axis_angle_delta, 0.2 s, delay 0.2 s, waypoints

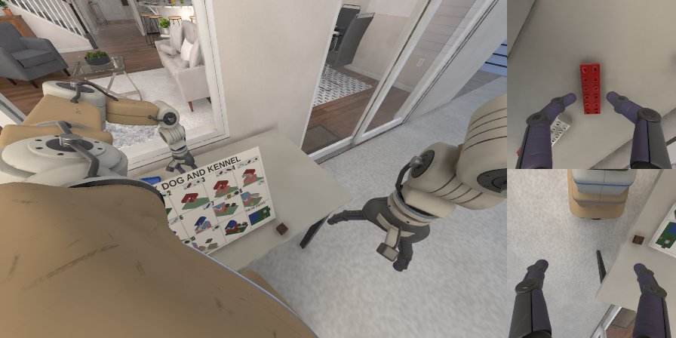R 345 -40 243, 0 0 -100, 0 100 0, 126, tips 0 -74 146, 0 74 147. L 253 591 47, 0 0 -100, -40 92 0, 45, tips 0 31 146, 0 -31 147. Base. Head 42 48. Camera 80 56 639, 49 44 -75, 67 -74 0

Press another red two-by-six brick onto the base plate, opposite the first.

right position: 0.0 0.0 0.0; rotation: 0.62 -0.79 0.01 0.1
left position: 0.1 0.1 -2.4; rotation: 0.81 -0.57 0.10 0.2; gripper: 4.5; thumb: 0.0 0.0 0.0; index: 0.0 0.0 0.0
base: 0.0 0.0 0.0
head: -0.1 0.0
